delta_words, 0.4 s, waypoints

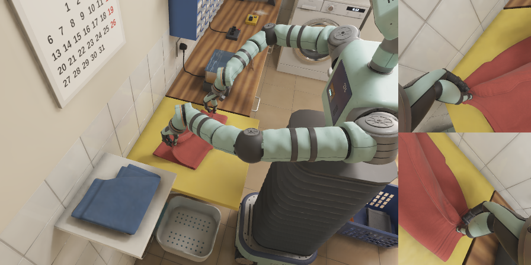R 105 874 901, 33 94 -13, -87 35 36, 1, tips 15 36 104, 18 50 105, 7 49 105. L -65 840 677, 21 97 -9, 90 -23 -36, 0, tips 13 -37 104, 17 -49 105, 4 -48 105. Base. Camera 1810, 3 75 66, 100 -4 0

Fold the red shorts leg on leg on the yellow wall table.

R left 10 down 10 away 4 tipaway 0 close 1t504537475i499475486m497487494 L left 20 down 27 away 9 tipleft 1t505464475i499524487m500513493
